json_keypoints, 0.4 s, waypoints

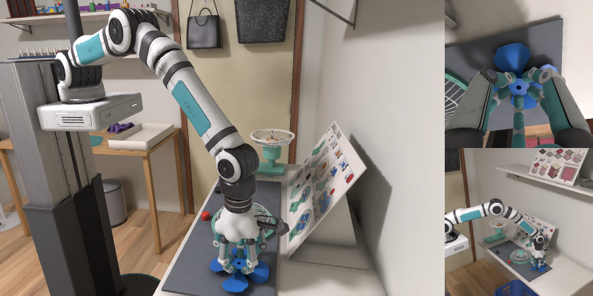R 621 -333 938, 0 0 -100, -94 -35 0, 29, tips 0 -21 146, 21 -7 146, 13 18 146, -14 19 146, -22 -7 146. Base. Camera 683 -851 1405, -17 93 -33, 99 16 -3
{"arm": {"points": [620.7, -333.4, 1057.5, 644.0, -325.0, 937.6, 598.4, -341.8, 937.4], "thumb": [0.0, -21.3, 145.7], "index": [21.4, -6.9, 146.4], "middle": [13.1, 18.0, 146.0], "ring": [-14.0, 18.7, 145.6], "little": [-22.5, -7.3, 146.0]}, "base": [0.0, 0.0, 0.000]}

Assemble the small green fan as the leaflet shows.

{"arm": {"points": [621.7, -323.3, 1104.9, 637.7, -317.2, 985.0, 606.3, -329.4, 984.9], "thumb": [0.0, -12.1, 141.0], "index": [6.4, -1.9, 139.1], "middle": [4.2, 5.4, 138.7], "ring": [-5.3, 7.8, 138.8], "little": [-8.5, -3.5, 138.9]}}
